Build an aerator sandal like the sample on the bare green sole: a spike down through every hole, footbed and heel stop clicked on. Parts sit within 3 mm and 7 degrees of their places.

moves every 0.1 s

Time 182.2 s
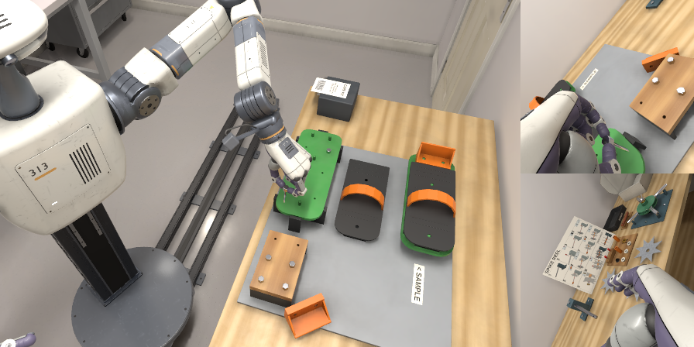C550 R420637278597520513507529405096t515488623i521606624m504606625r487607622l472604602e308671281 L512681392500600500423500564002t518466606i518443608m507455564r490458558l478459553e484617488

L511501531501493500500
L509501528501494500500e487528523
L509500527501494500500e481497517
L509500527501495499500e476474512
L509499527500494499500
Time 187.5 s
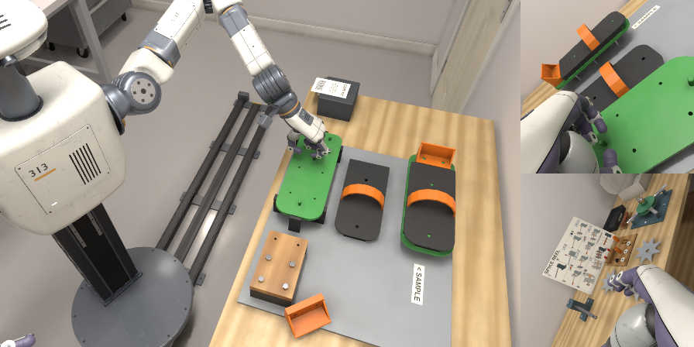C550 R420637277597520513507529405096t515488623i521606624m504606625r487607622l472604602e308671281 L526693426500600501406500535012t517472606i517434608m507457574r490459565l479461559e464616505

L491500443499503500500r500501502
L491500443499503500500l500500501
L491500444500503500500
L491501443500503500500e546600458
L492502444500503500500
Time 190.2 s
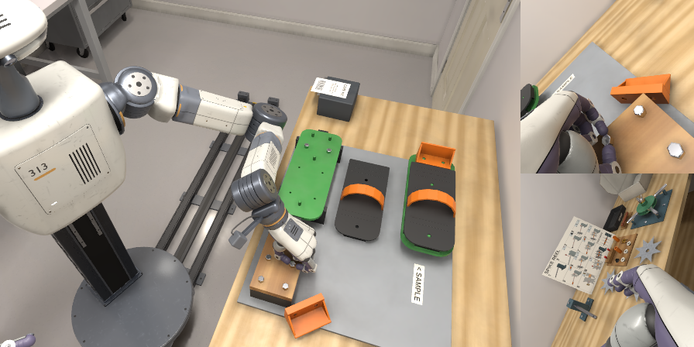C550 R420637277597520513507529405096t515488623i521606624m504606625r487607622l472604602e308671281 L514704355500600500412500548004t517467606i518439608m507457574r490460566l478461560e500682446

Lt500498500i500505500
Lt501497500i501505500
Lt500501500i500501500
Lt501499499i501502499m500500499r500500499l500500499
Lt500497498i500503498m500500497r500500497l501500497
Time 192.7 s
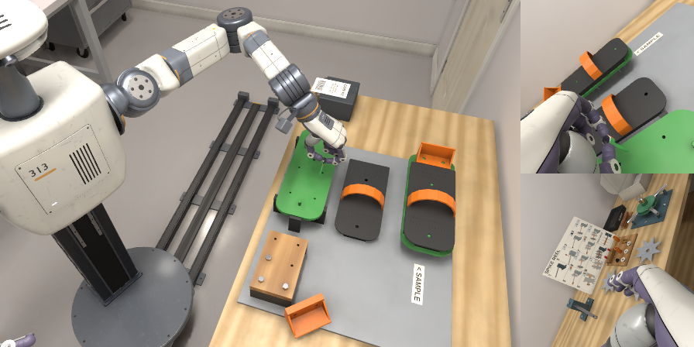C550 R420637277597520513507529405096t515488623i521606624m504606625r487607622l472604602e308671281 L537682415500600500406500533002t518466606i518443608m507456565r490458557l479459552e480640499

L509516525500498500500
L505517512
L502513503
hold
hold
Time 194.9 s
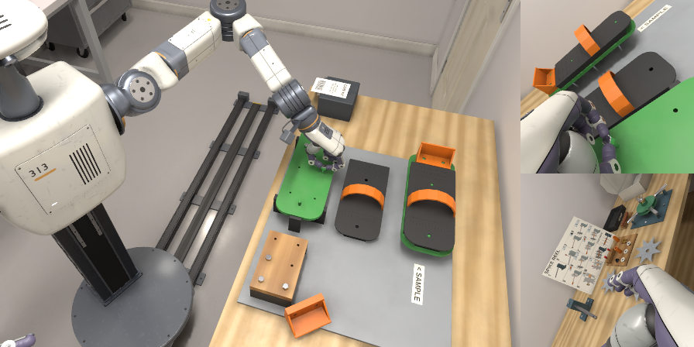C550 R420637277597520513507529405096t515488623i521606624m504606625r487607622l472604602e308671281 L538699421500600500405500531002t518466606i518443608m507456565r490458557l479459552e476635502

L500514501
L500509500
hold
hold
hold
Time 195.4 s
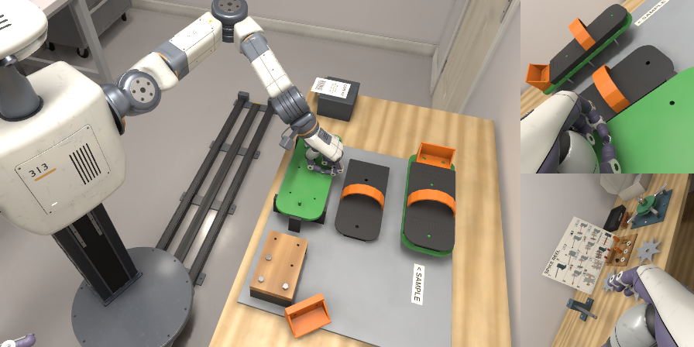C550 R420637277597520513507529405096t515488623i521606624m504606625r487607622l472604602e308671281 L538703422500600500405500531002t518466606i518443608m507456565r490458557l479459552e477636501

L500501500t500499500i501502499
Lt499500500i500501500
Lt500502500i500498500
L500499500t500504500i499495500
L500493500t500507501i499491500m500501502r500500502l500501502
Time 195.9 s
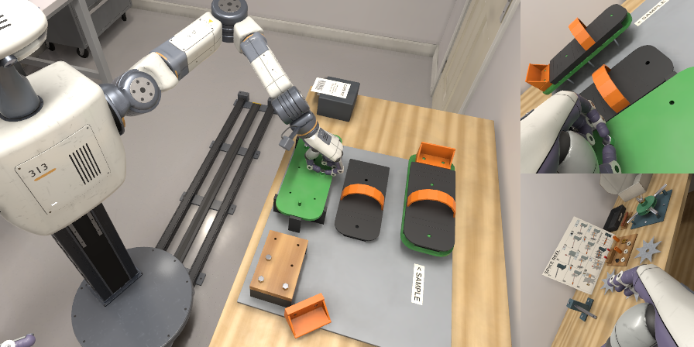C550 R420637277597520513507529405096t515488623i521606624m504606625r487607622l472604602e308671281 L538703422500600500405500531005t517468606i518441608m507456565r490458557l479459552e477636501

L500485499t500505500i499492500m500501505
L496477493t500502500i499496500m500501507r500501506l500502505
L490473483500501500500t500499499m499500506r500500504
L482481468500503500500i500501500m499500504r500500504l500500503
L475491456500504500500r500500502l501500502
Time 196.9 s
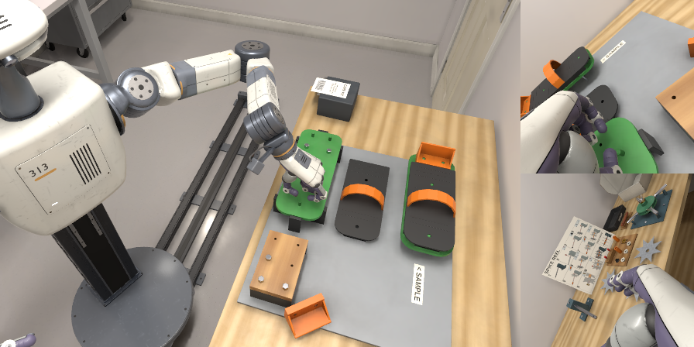C550 R420637277597520513507529405096t515488623i521606624m504606625r487607622l472604602e308671281 L520693391500600500408500538011t517472606i517434608m506457574r490460565l479461559e493661483

L470501449500504500500
L470501449501504500500
L471501449501504500500
L472503451500503500500e513513443
L475507457500503500500e511498455
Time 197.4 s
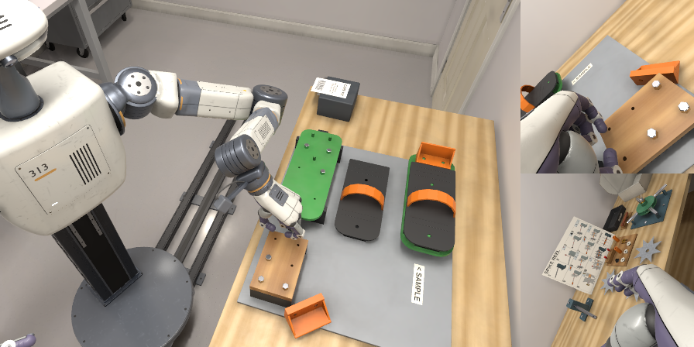C550 R420637277597520513507529405096t515488623i521606624m504606625r487607622l472604602e308671281 L506694367500600500410500544011t517472606i517434608m506457574r490460566l479461560e502674454

L483513471e507494473
L491518485e503498491
L497521496
L499519500
L501515501
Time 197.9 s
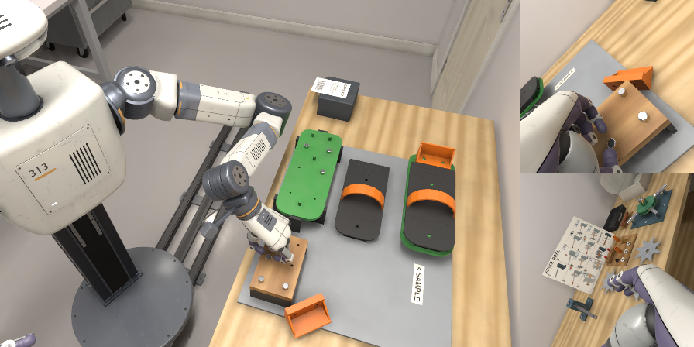C550 R420637277597520513507529405096t515488623i521606624m504606625r487607622l472604602e308671281 L501701359501600501411500546011t517472606i517434608m506457574r490460566l479461560e503674447

L500511500
L500506500
hold
hold
Lt500495500i500505500
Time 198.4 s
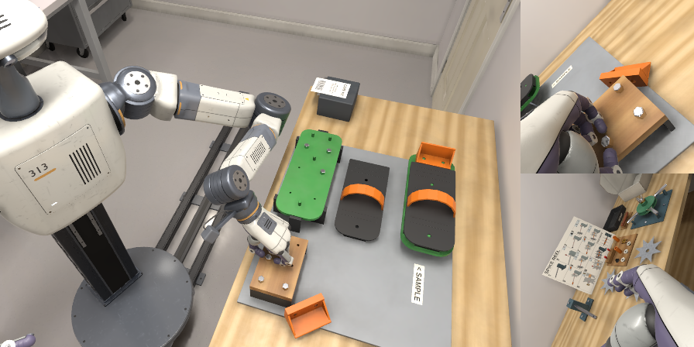C550 R420637277597520513507529405096t515488623i521606624m504606625r487607622l472604602e308671281 L501704359501600500411500546011t517472606i517435608m506457574r490460566l479461560e502675448

hold
Li501505500
Li500505500
Lt500499500
Lt500502500i500505500
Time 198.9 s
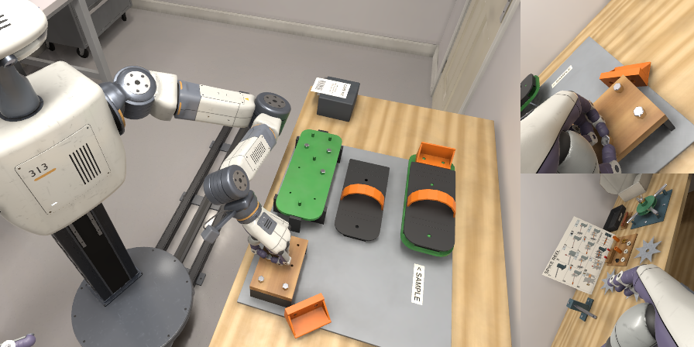C550 R420637277597520513507529405096t515488623i521606624m504606625r487607622l472604602e308671281 L501704359500600500411500546003t517467606i518441608m506457574r490460566l479461560e502675448

Lt500501500i500501500
Lt500498499i500502499m500500498r500500499l500500499
L500501500t501496498m500500497r500500497l501500497
Lt501495498i501503498m500500497
L500499500m500500497r500500497
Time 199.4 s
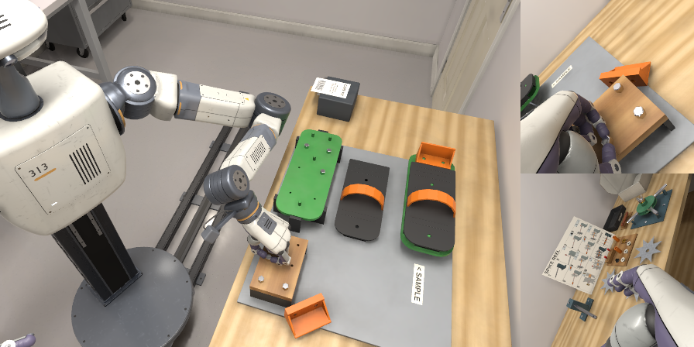C550 R420637277597520513507529405096t515488623i521606624m504606625r487607622l472604602e308671281 L501704359500600500411500546001t518466605i519442607m506457571r490460563l479461557e502675448

L500496500t500497499i501504499m500500497r500500497l500500498
L500486500m500500497l500500498
L500474500m500500497r500500497l500500498
L500463500m500500497l500499498
L500458500e508477491
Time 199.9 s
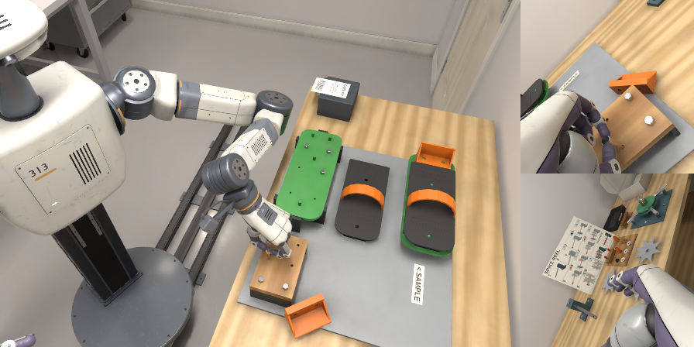C550 R420637277597520513507529405096t515488623i521606624m504606625r487607622l472604602e308671281 L501694359501600500411500546001t518466606i519443608m506457566r491460559l479460554e504672446

L502459507m500499498r499499498l500499498e507473500
L507466521500499501500e503475517
L512477537500498501500e497481537
L516489549500497500500r500498499l500499499
L518498555500496500500
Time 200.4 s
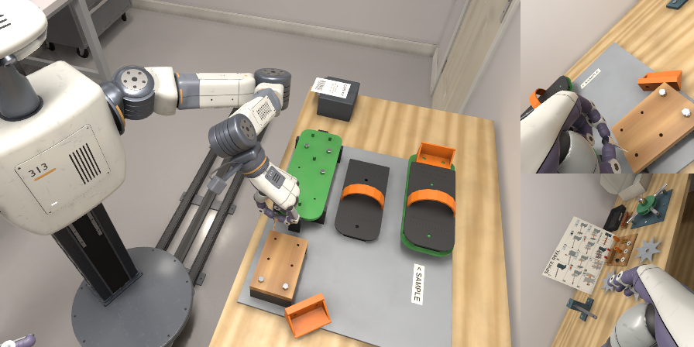C550 R420637277597520513507529405096t515488623i521606624m504606625r487607622l472604602e308671281 L506682374500600500410500543002t518466606i519443608m506456565r490458557l478459552e504661458

L519500556500496500500
L519499556500496500500
L518499556500496500500
L518500556500496500500
L519500557500496500500
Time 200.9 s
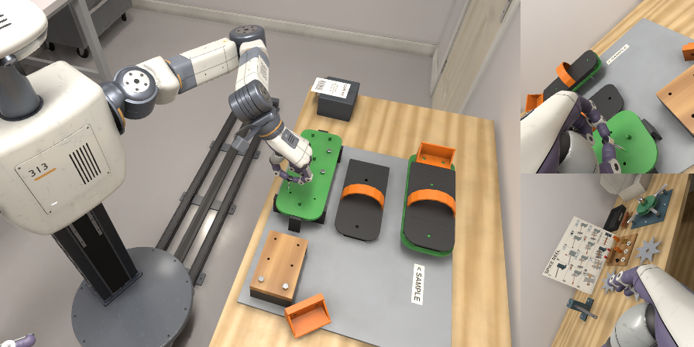C550 R420637277597520513507529405096t515488623i521606624m504606625r487607622l472604602e308671281 L515682401500600500407500537002t518466606i519443608m506456565r490458557l478459552e489650490

L519500557500497500500
L519499557500496500500
L516503550
L513511540500497500500
L509517526
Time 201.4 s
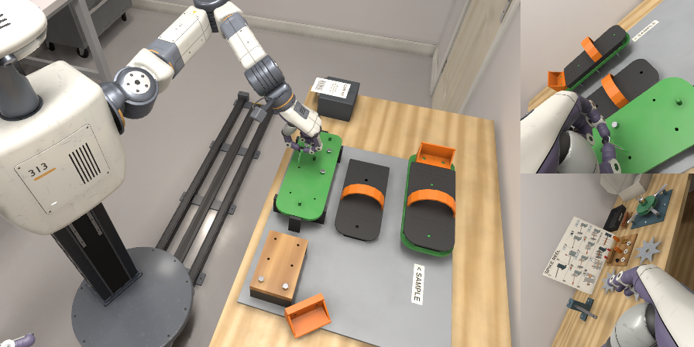C550 R420637277597520513507529405096t515488623i521606624m504606625r487607622l472604602e308671281 L523684425500600500405500532002t518466606i519443608m506456565r490458557l478459552e466632508

L505517512
L501512503
hold
L500501500
hold
hold
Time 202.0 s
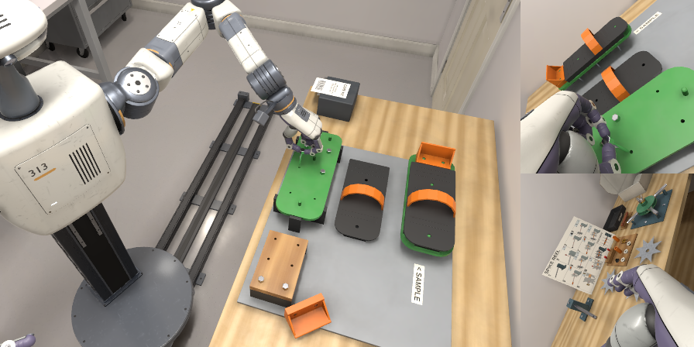C550 R420637277597520513507529405096t515488623i521606624m504606625r487607622l472604602e308671281 L524688426500600500405500532002t518466606i519443608m506456565r490458557l478459552e464630509

L501502499
L501503498
L501505498
L500506499
L500507500
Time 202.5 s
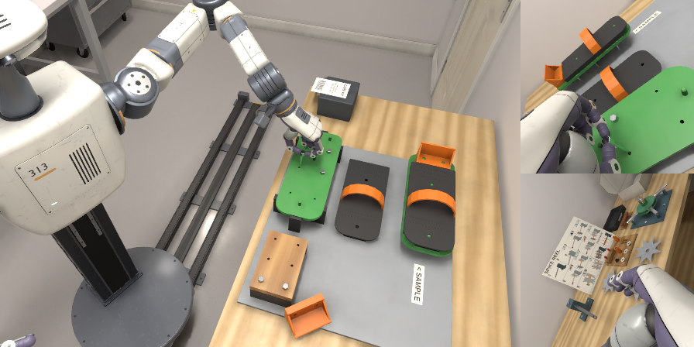C550 R420637277597520513507529405096t515488623i521606624m504606625r487607622l472604602e308671281 L524690426500600500405500532002t518466606i519443608m506456565r490458557l478459552e465631509

L500507500
L500505500
hold
hold
hold
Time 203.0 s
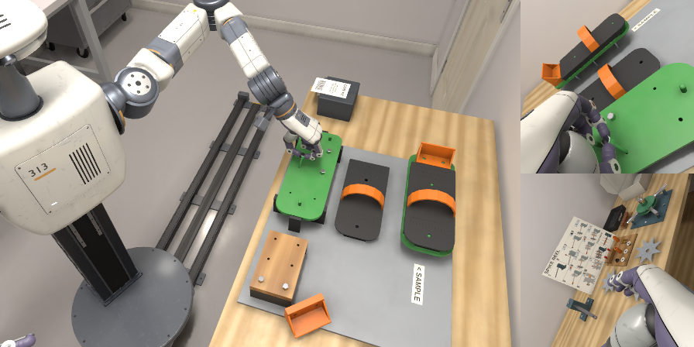C550 R420637277597520513507529405096t515488623i521606624m504606625r487607622l472604602e308671281 L524692426500600500405500532002t518466606i519443608m506456565r490458557l478459552e465631508

L500504500t500498500i500504497
L499509501
L498515501
L498519502
L499520501
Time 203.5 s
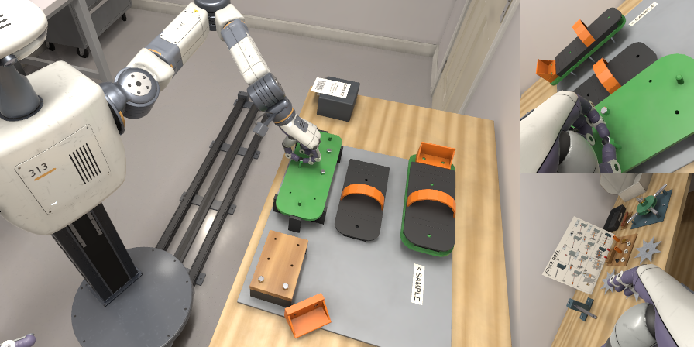C550 R420637277597520513507529405096t515488623i521606624m504606625r487607622l472604602e308671281 L524698426500600500405500532002t518466606i518443607m506456565r490458557l478459552e465631508

L499519501
L499514500
L499509500
hold
hold
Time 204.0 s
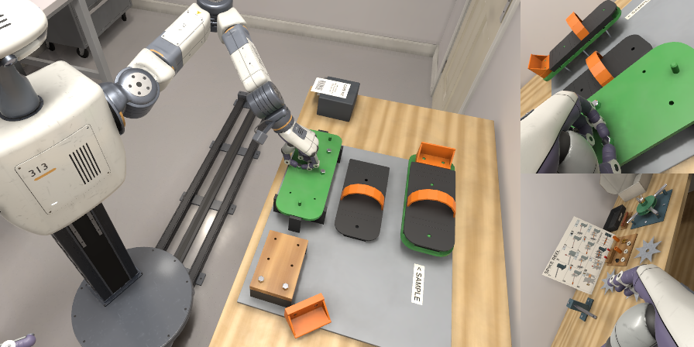C550 R420637277597520513507529405096t515488623i521606624m504606625r487607622l472604602e308671281 L523703426500600500405500532002t518466607i518443607m506456565r490458557l478459552e467631508

hold
L501500500t500499499i500502499
L501501500t500501500i500501500
L500500500t500502500i500498500
L500498501t500505501i499496500
L500492500t500506500i499492500m500500502r500500502l500500502
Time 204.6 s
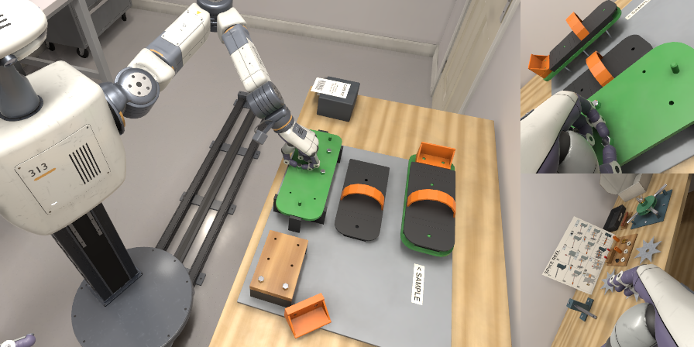C550 R420637277597520513507529405096t515488623i521606624m504606625r487607622l472604602e308671281 L523703426500600500405500532005t518469607i518441608m506456565r490458557l478459552e467631508

L500485498t500504500i499493500m500501505r500502503l501502503
L498477491500499500500t500501499m500501507r500503504l501502503
L497474480t500499500i500499500m500500506r500502504l500501502
L494482463500498500500m500500504r500502503l500500502
L493493450500497500500r500500502l500500502
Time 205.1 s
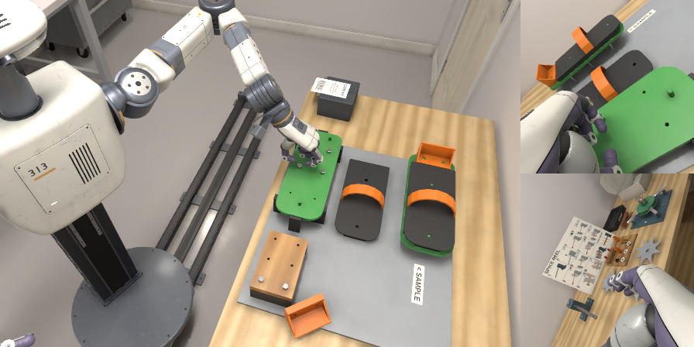C550 R420637277597520513507529405096t515488623i521606624m504606625r487607622l472604602e308671281 L522693419500600500405500530012t518472607i517434608m506457573r490461562l478460556e471635505

L492500442500497500500r500500502
L492501440500497500500m500500501l500500502
L491500441500497500500r500500502e548549440
L490500441500496500500l500500502e542543434
L490500441501496500500r500499501e536535430
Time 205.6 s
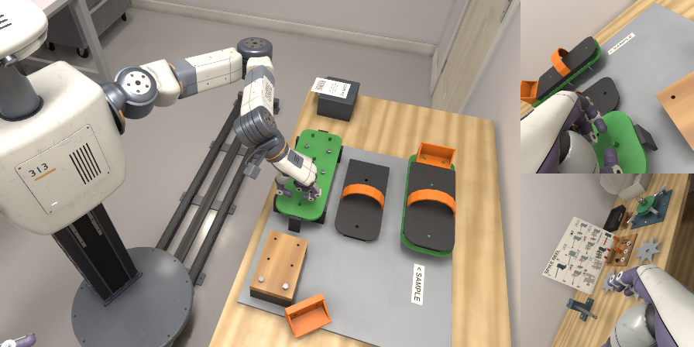C550 R420637277597520513507529405096t515488623i521606624m504606625r487607622l472604602e308671281 L518693391500600499403500525011t518472607i518434608m506457574r490461565l478461558e495658480

L491500441501497500500r500499501l501500501e529527429
L491500441500497500500e522520429
L490500441500497500500e518505433
L490500441500497500500e515489437
L490500442500497499500e512477440
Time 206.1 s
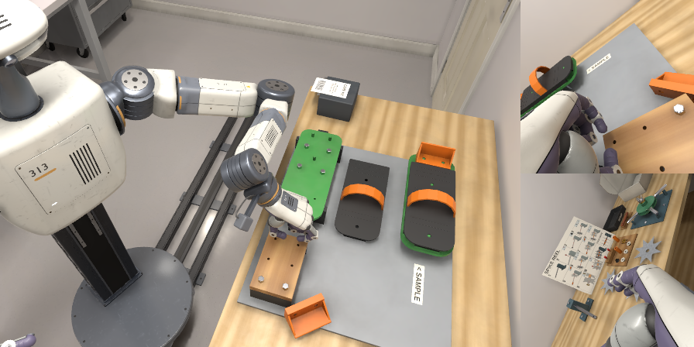C550 R420637277597520513507529405096t515488623i521606624m504606625r487607622l472604602e308671281 L513693362500600500402499519011t518472607i518434608m506457574r490460566l479460559e506664446

L491503444500497499500e507476443
L492506450500497500500e502481449
L495513465e500486466
L497519482499499500500
L500521495
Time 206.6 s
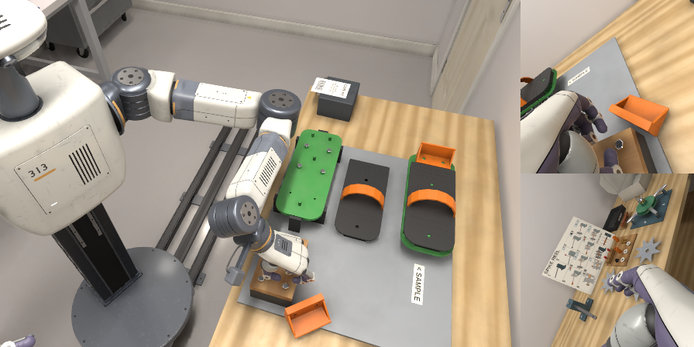C550 R420638277597520513507529405096t515488623i521606624m504606625r487607622l472604602e308671281 L510698342500600501401500515011t518472607i518434608m506457574r490460566l479460559e507656426

L500519500
L500515501
L500511500
hold
L500503500
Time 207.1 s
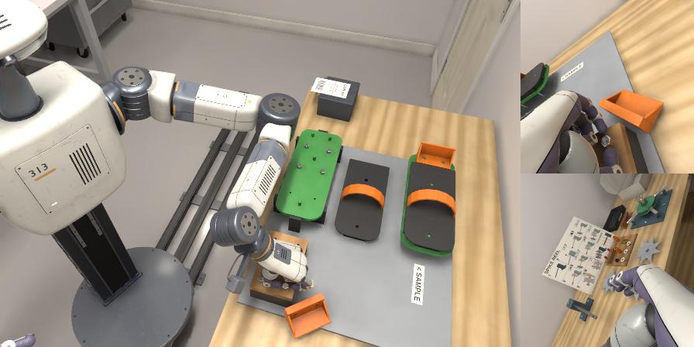C550 R420637277597520513507529405096t515488623i521606624m504606625r487607622l472604602e308671281 L510704342500600500401500515011t518472607i518434607m506457574r490460566l479460559e507659426

hold
hold
Lt500495500i500505501
hold
hold
Li501505500
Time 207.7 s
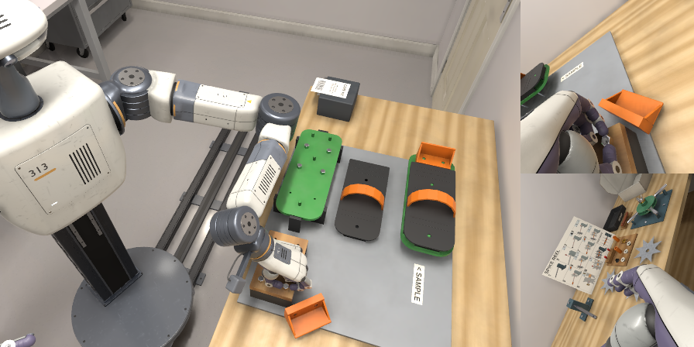C550 R420637277597520513507529405096t515488623i521606624m504606625r487607622l472604602e308671281 L510704342500600500401500515004t518467607i518439608m506457574r490460566l479460559e507659426

Lt500499500i501505500
Lt500502500i501505500
Lt500501499i500500499
Lt500498498i500502499m500500498r500500498l500500499
Lt500496498i500502499m500500497r500500497l500500497
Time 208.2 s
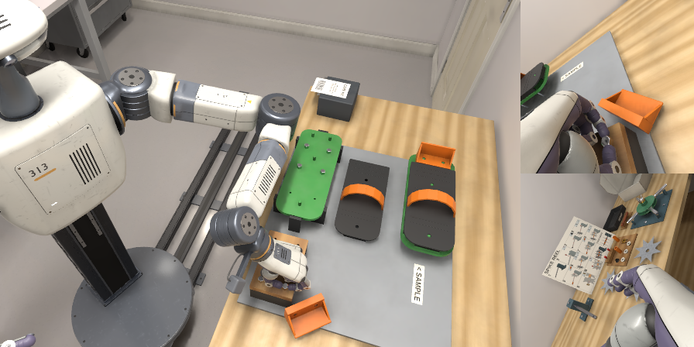C550 R420637277597520513507529405096t515488623i521606624m504606625r487607622l472604602e308671281 L510704342500600500401500515002t518467606i519443607m506457573r490460565l479460559e507659426

Lm500500497
L500499500t500497499i500503499m500500497r500500497
L500495500m500500497r500500497l501500498
L500486500i501504499m500500497l501499498
L500473500m500500497r500500497l500499498
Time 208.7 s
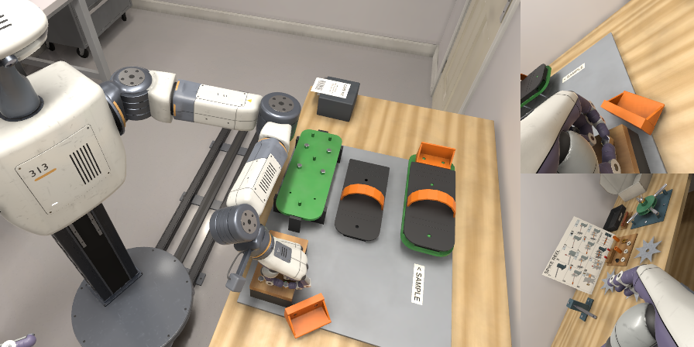C550 R421637277597520513507529405096t515488623i521606624m504606625r487607622l472604602e308671281 L510701342500600500401500515001t518466606i519443608m506457568r490460561l479460555e507658426

L500462500
L500456500t500497499m500500497r500499498l500500498
L503459509500501500500e503470508
L509467524500502500500e503473526
L515479540500503500500i500504498m500499499r499499499l500499499
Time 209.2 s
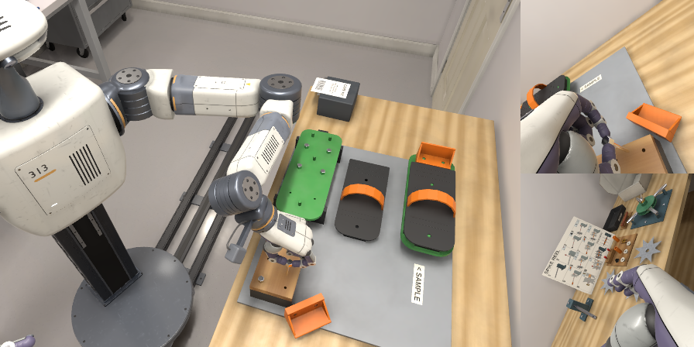C550 R420638277597520513507529405096t515488623i521606624m504606625r487607622l472604602e308671281 L512683347500600500401500517001t517466606i519443608m506457565r490459558l479460553e508647430

L519491551500504501500
L522498557500505501500
L522500557501505500500
L522500557501505500500
L521500556500504500500
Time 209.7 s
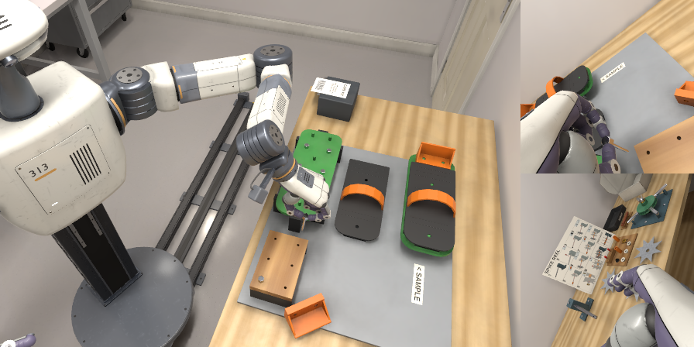C550 R420637277597520513507529405096t515488623i521606624m504606625r487607622l472604602e308671281 L522682374500600500403500525002t517466606i518443608m506456564r490458558l478459552e505646460

L521500557500504500500
L521500558500505500500
L519504551500504500500
L516511541500503500500
L510515526500502500500
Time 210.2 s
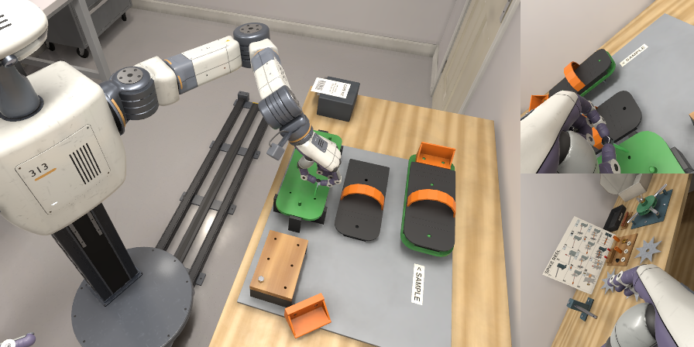C550 R420637278597520513507529405096t515488623i521606624m504606625r487607622l472604602e308671281 L531684398500600500405500531002t517466606i518443608m506456564r490458558l478459552e492647486

L505516513
L502512503
L500507500
hold
hold
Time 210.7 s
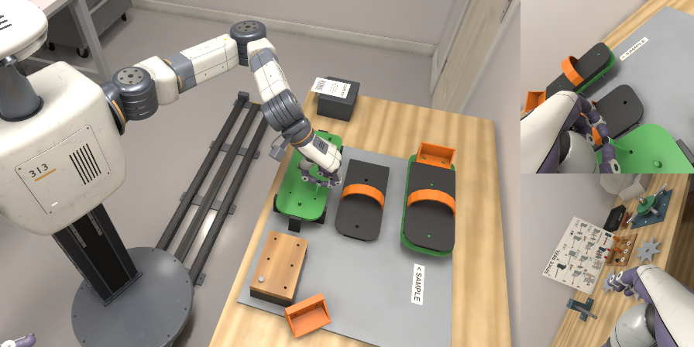C550 R420637277597520513507529405096t515488623i521606624m504606625r487607622l472604602e308671281 L532688400500600500405500532002t517466606i518443608m506456564r490458558l478459552e490647489

hold
L500501499
L500502499
L500505499
L500506500
L500507500
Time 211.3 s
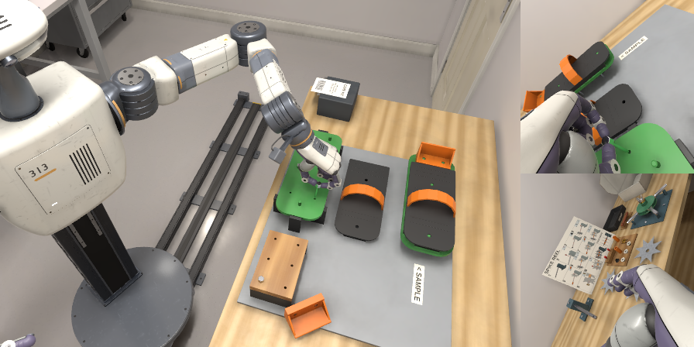C550 R420637277597520513507529405096t515488623i521606624m504606625r487607622l472604602e308671281 L532690400500600500405500532002t517466606i518443608m506456564r490458558l478459552e490647489

L500507500
hold
hold
hold
L500504500
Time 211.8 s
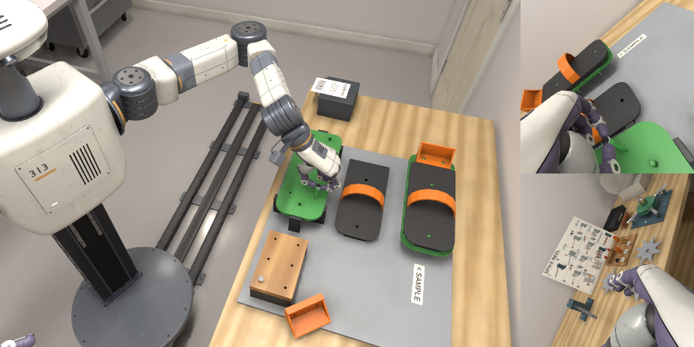C550 R420637277597520513507529405096t515488623i521606624m504606625r487607622l472604602e308671281 L532692400500600500405500531002t517466606i518443608m506456564r490458558l478459552e490647489

L500509500
L499515501
L499519501
L499520501
L499519501
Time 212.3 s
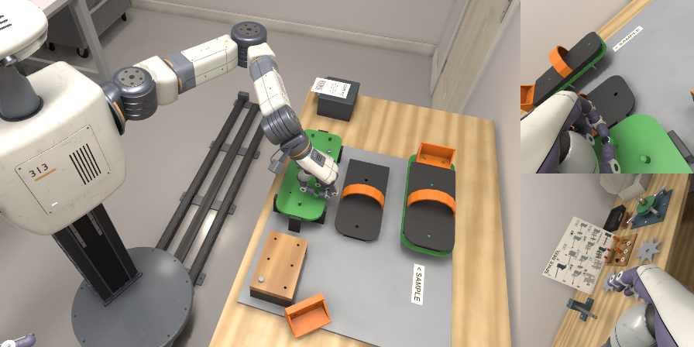C550 R420637277597520513507529405096t515488623i521606624m504606625r487607622l472604602e308671281 L532700400500600500405500531002t517466606i518443608m506456564r490458558l478459552e489648489

L499514501
L499509500
L500504500
hold
hold
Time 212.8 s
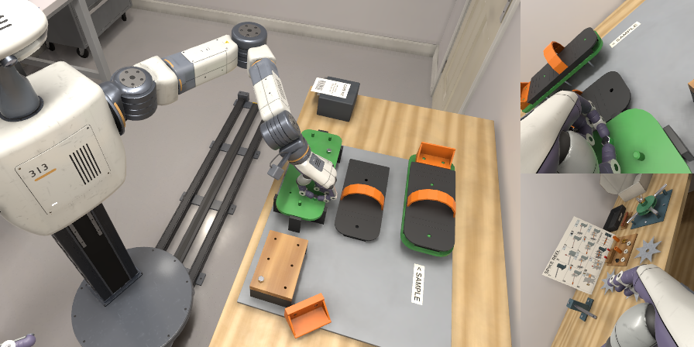C550 R420637277597520513507529405096t515488623i521606624m504606625r487607622l472604602e308671281 L531703400500600500405500531002t517466606i518443608m506456564r490458558l478459552e489649490

L500500500
Lt501498499i501505497r500499499
Lt501499500i501502499
L500501500t499500500i500500501r500501500
Lt499502500i499498500r500501501
L500500500t500505501i499495500
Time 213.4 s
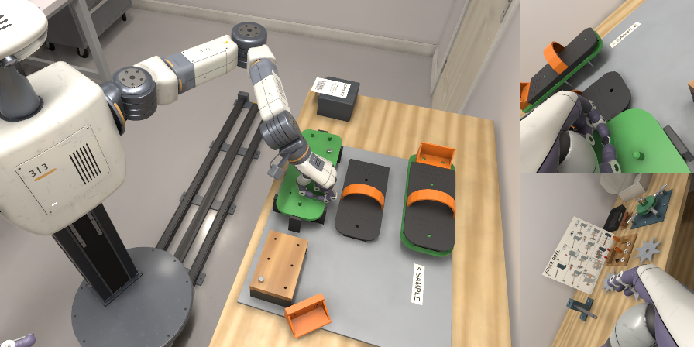C550 R420637277597520513507529405096t515488623i521606624m504606625r487607622l472604602e308671281 L531703400500600500405500531003t517467607i518442608m506456564r490459558l478459552e489649490

L500496500t500507501i499491499m500500502r500500502l500500502
L500489500t500505500i499491500m500501506r500501504l500502504
L497481495t500501499i499496500m500501507r500501504l500501503
L492474488500499500500m500500506r500501504l501502505
L484476474500498500500i500501500m500500504r500500504l501501503
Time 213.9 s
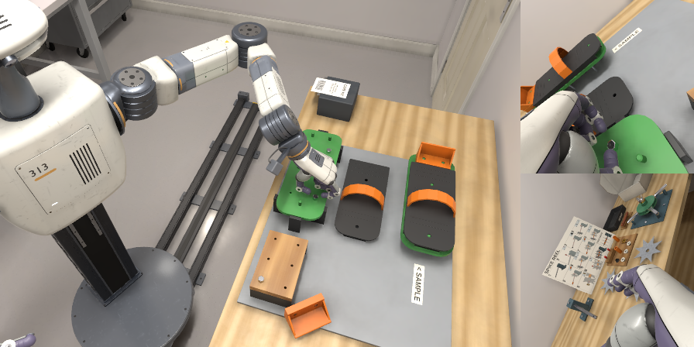C550 R420637277597520513507529405096t515488623i521606624m504606625r487607622l472604602e308671281 L530696398500600500405500531012t517473606i517433608m506457571r490460562l478460556e490648488

L476487461500497500500r500500502
L470497451500496500500m500500502r500500502l500500501
L468500448500496500500l500500501e529506445
L468500449500496500500e526503440
L467500450500496500500
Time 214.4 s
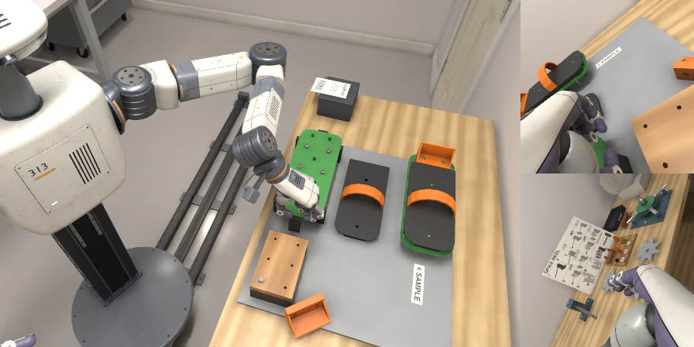C550 R421637277597520513507529405096t515488623i521606624m504606625r487607622l472604602e308671281 L516693376500600500403500525012t517472606i517434608m506457574r490460566l478461559e503651466

L468501450500496500500
L468500448500496500500
L468501449501496500500
L469503451500496500500e503492435
L475509462500497500500e500482450
